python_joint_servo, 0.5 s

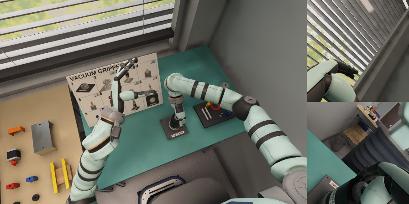R joints 66 28 -68 62 148 -131 -81, 432 -127 117, 0 0 -100, -100 9 0, 57, tips 13 5 105, 18 74 106, 4 73 106. L joints 38 25 -10 129 49 -49 107, 447 45 540, 15 -98 12, -93 -18 -31, 81, tips 13 10 103, 18 -89 104, 3 -89 105. Torso joints 376. Base. Camera 182 134 953, 40 -19 -90, -35 -93 4
right.servo_j([1.146, 0.497, -1.183, 1.090, 2.590, -2.286, -1.415])
right.gripper.move(0.057)
right.move_thumb(0.013, 0.005, 0.105)
right.move_index(0.018, 0.074, 0.106)
right.move_middle(0.004, 0.073, 0.106)
left.servo_j([0.658, 0.434, -0.183, 2.248, 0.851, -0.853, 1.865])
left.gripper.move(0.081)
left.move_thumb(0.013, 0.010, 0.103)
left.move_index(0.018, -0.089, 0.104)
left.move_middle(0.003, -0.089, 0.105)
torso.move(0.376)
base.move(0.000, 0.000, 0.000)

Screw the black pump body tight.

right.gripper.move(0.035)
right.move_thumb(0.013, 0.016, 0.104)
right.move_index(0.017, 0.061, 0.104)
right.move_middle(0.004, 0.067, 0.105)
